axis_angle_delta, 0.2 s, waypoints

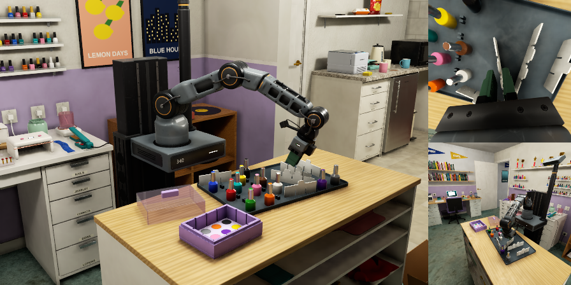R 538 200 95, -41 -12 -91, -27 96 0, 14. Base. Camera 1461 -971 622, -72 62 -30, 65 76 0

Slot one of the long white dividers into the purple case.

position: 0.2 -0.1 -1.6
base: 0.0 0.0 0.0
